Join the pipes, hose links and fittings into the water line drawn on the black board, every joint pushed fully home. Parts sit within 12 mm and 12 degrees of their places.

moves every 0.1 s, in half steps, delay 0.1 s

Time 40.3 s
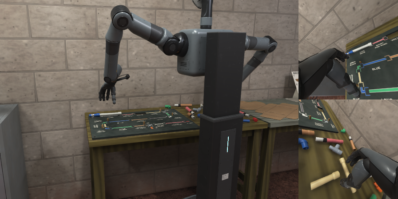C513 R627614728499600499420500560054t517511623i527582625m506582625r487541566e692504669 L439589630500600499560500420096t517513622i529394623m506393625r482393621e469472556

L501498496
hold
hold
R520502490500486500500 B500500500
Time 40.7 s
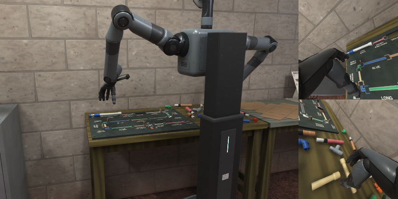C513 R627614727499600499420500560054t517511623i527582625m506582625r487541566e692504669 L439588629500600500560500420096t517513622i529394623m506393625r482393621e470472556

R543500475500474500500
R556500467500468500500
R561500466500464500500
R563500467500462500500
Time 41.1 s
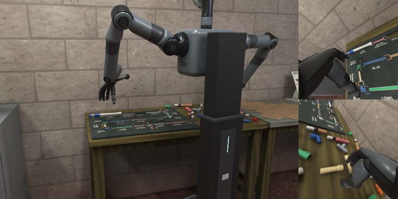C513 R636614722499600499410500543054t517511623i527582625m506582625r487541566e692499669 L439588629500600500560500420096t517513622i529394623m506393625r482393621e469472556

R559500470500462500500
R560500468500462500500
R561500466500462500500
R561500466500462500500
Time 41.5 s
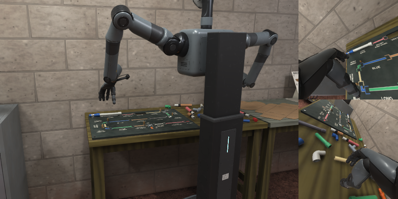C513 R649614715500600500401500515054t517511623i527582625m506582625r487541566e692494669 L439589629500600500560500420096t517513622i529394623m506393625r482393621e469472556

R561500466498462499500
R563500467498464499500
R560500468500464500500
R558500468500464500500
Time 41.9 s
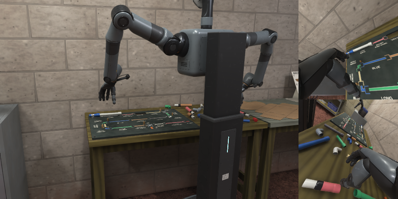C513 R663614708500600500401500486054t517511623i527582625m506582625r487541566e691492669 L439588629500600500560500420096t517513622i529394623m506393625r482393621e469472556

R553502470500466500500
R540508478500476500500
R526514486500484500500
R513512492498490499500
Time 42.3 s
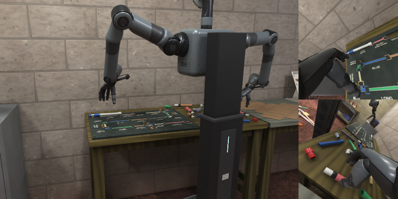C513 R673615702500600500406500465054t517511623i527582625m506582625r487541566e692494669 L439588629500600500560500420096t517513622i529394623m506393625r482393621e469472556

R507506498
R503502499
R501500498
hold
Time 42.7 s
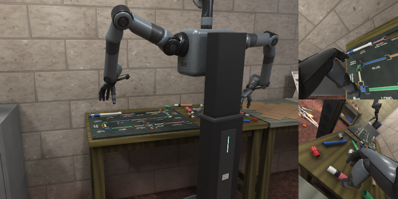C513 R675616702500600499408500462054t517511623i527582625m506582625r487541566e692496668 L439588629500600500560500420096t517513622i529394623m506393625r482393621e469472556

hold
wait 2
R504516495t500504500i500497500m500497500
R510532491503500499500t500506500i500495500m500495500
R512540491t500506500m500495500
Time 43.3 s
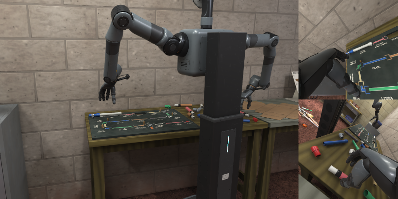C513 R675619701500600499408500462051t517513623i527580625m506580625r487541566e693498667 L439589629500600500560500420096t517513622i529394623m506393625r482393621e470472556

R508542496t500505500i500495500m500495500
R503538497500502500500i500495500m500495500
R500528500t500503500i500495500m500495500
R500518500t500503500i500495500m500495500
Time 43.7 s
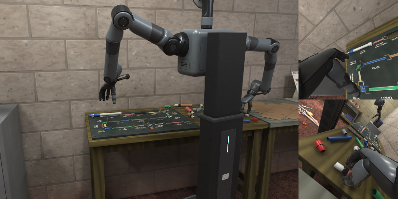C513 R677627700500600500407500463038t517519623i526574625m506573625r487541566e694507665 L439588629500600500560500420096t517513622i529394623m506393625r482393621e470472556

R500508500t500504500i500495500m500495500
Rt500504500i500495500m500495500
R500500500t500504500i500495500m500495500
Rt500504500i500495500m500495500
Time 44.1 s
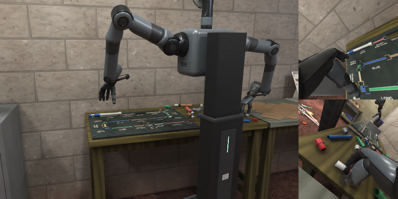C513 R677629700500600500407500463028t517523623i525568625m506567625r487541566e694510664 L439588629500600500560500420096t517513622i529394623m506393625r482393621e469472556

Rt500504500i500495500m500495500
Rt500504500i500495500m500495500
Rt500501500i500499500m500499500
Rt501513497i500495498m500495497r500500499
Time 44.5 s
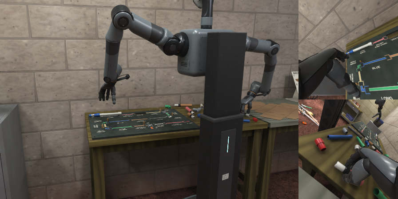C513 R677629700500600500407500463022t517525624i525563625m506563625r487541566e694510664 L439588629500600500560500420096t517513622i529394623m506393625r482393621e469472556

Rt502525492i499489496m500490495r500500497
Rt503532488i499485494m500486493
Rr500500497
Rt504530488i499484494m500485493r500500497
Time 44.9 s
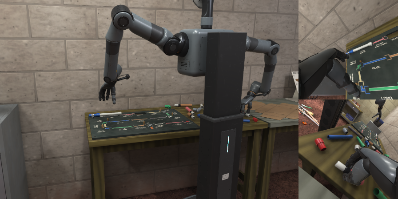C513 R677629700500600500407500463018t517528623i525562624m506562624r487541564e694510664 L439588629500600500560500420096t517513622i529394623m506393625r482393621e469472556

Rr500500497
R498496499r500500497
R495476502500502500500
R489452507500506500500r500501497
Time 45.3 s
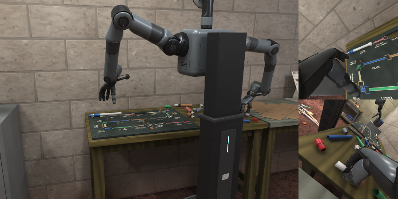C513 R677628700500600500407500463018t517528623i525562624m506562624r487541560e694509664 L439588629500600500560500420096t517513622i529394623m506393625r482393621e469472556

R470438513500514500500
R448438520500524500500
R434452525500530500500r500501499
R429470528500534500500
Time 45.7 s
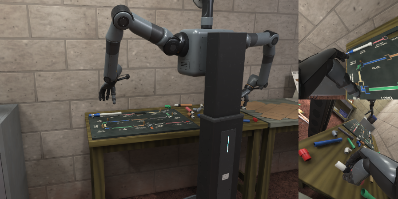C513 R668615703501600500403501476018t517528623i525562624m506562624r487542557e692495667 L439588629500600500560500420096t517513622i529394623m506393625r482393621e469472556

R429486528500536500500
R431494528500536500500
R430498530500534500500
R428498530502534501500
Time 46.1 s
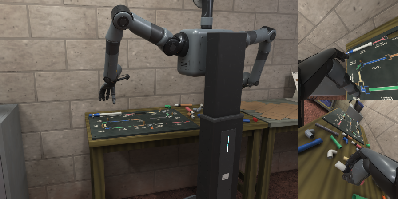C513 R653612710501600500400501503018t517528623i525562624m506562624r486542557e689488671 L439588629500600500560500420096t517513622i529394623m506393625r482393621e470472556

R428500530502534501500
R428500530502534501500
R428500530502536501500
R428500530500536500500
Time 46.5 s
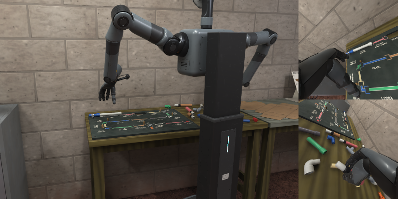C513 R637612716501600500404501529018t517528623i525562624m506562624r486542557e691493670 L439588629500600500560500420096t517513622i529394623m506393625r482393621e470472556

R428500530500534500500
R425500531502534501500
R428500530502534501500
R428500530502534501500
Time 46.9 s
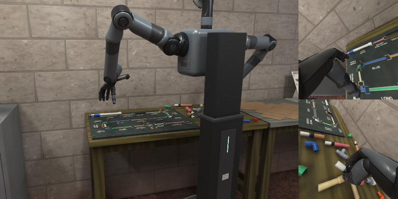C513 R620612722500600500416501554018t517528623i525562624m506562624r486542557e692502670 L439588629500600500560500420096t517513622i529394623m506393625r482393621e469472556

R428500530502536501500
R431500528500536500500
R436498526500532500500
R443498522503526499500
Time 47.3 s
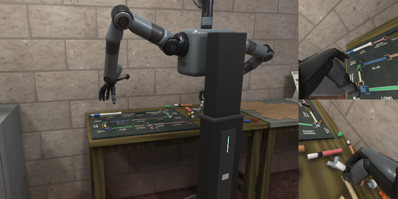C513 R605613728500600499433501574018t517528623i525562624m506562624r486542557e690518671 L439588629500600500560500420096t517513622i529394623m506393625r482393621e469472556

R467498514503514499500
R490500505500504500500
R500500500
hold
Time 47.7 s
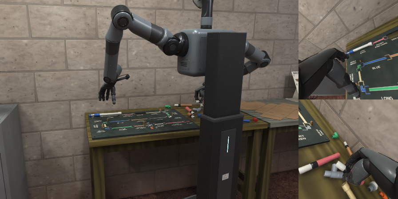C513 R599612731500600500440501580018t517528623i525562624m506562624r486542557e686528672 L439589629500600500560500420096t517513622i529394623m506393625r482393621e470472556

hold
hold
R502500501
hold
hold
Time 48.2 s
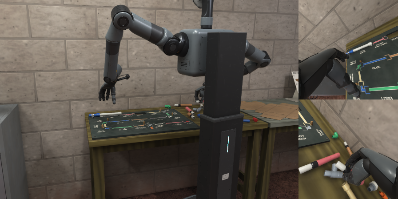C513 R599612731500600500440500580018t517528623i525562624m506562624r486542557e686528672 L439589629500600500560500420096t517513622i529394623m506393625r482393621e469472556

hold
B500500503
R500500500 B500500512
B500500527
R498500499 L499500497 B500500542
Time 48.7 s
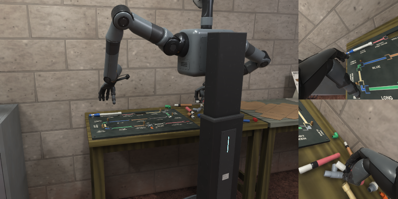C513 R598613731500600500439500579018t517528623i525562624m506562624r486542557e685528673 L439588627500600500561500421096t517513622i529394623m506393625r482393621e470472554

L498500495 B500500553
R496498499 B500500561
B500500567
Rt505530488i499484494 B500500572
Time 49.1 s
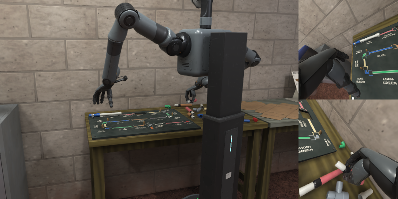C513 R577613732500600500428500569018t517528623i525562624m506562624r486542557e673528687 L436588604500600500572500431096t517513622i529394623m506393625r482393621e478472537

L503500499 B500500574
B500500574
B500500570
L500500500 B500500564
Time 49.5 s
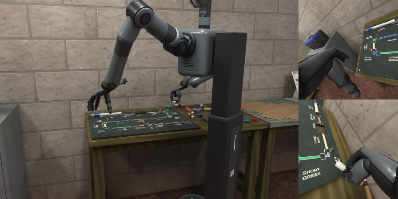C513 R548613726500600500414500552018t517528623i525563624m506562624r486542557e651528704 L438588571500600500586500449096t517513622i529394623m506393625r482393621e494472515

B500500555
B500500545
B500500533
R502500501 L499500502 B500500520
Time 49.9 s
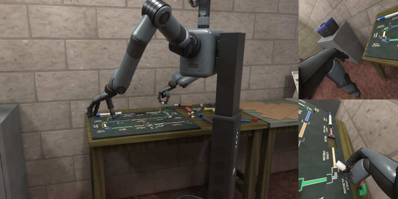C513 R526612718500600500407500536018t517528623i525563624m506562624r486542557e631528714 L445589546500600500593500464096t517513622i529394623m506393625r482393621e510472500

L499500504
R503500503
hold
hold
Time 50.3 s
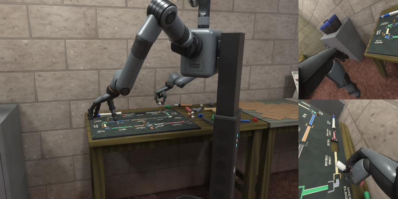C513 R522613716500600500405500532018t517528623i525563624m506562624r486542557e627528716 L447589541500600500595500468096t517513622i529394623m506393625r482393621e514472498

hold
hold
R496500499500502500500
R474498495500512500500
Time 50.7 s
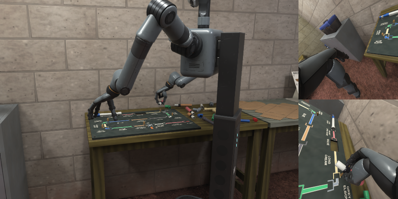C513 R522613716500600500405500533018t517528623i525563624m506562624r486542557e627528716 L447589541500600500595500468096t517513622i529394623m506393625r482393621e513472498

R449498488500522500500
R431500484500530500500
R423500483500534500500
R421498483502536501500
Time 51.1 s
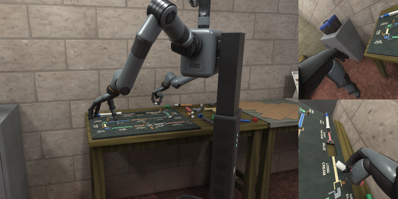C513 R513613714500600499411501547018t517528623i525563624m506562624r486542557e621539713 L447588541500600500595500468096t517513622i529394623m506393625r482393621e513472498

R422498481502536501500
R424498482500536500500e412554473
R422500481500534500500
R422500481502534501500
